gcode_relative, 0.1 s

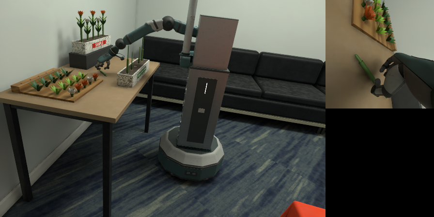R -92 760 789, 29 23 -93, -61 79 0, 13, tips 17 27 106, 17 67 107, 7 43 74. Base. Camera -1659 235 1281, 90 3 -43, 8 -99 11

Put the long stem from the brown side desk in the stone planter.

G91 G1 X0.4 Y0.2 Z-7.8 A0.0 B0.0 C0.0 S9.3
M100 (index) 0.1 -2.0 0.0
